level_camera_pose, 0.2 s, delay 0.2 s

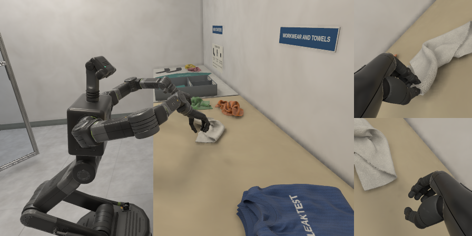R 80 531 1126, 6 100 2, 93 -6 37, 23, tips 16 32 123, 21 68 124, 4 72 125, -12 73 121, -28 75 109. L 30 534 1471, 17 98 -3, -98 17 14, 0, tips 14 -38 124, 22 -52 126, 4 -48 125, -12 -47 122, -27 -49 109. Base. Camera 1458, -2 37 93, 100 6 0
R520633532506600502593494537023t500500500i500500500m500500500r500500500l500500500 L507633618517598497402517514000t500500500i500500500m500500500r500500500l500500500 B500500500

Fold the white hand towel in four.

R521641545505600502590495542036t499489502i500505501m500501500 L507634618517598498402517514000t506465482i496523489m501509495r500499500
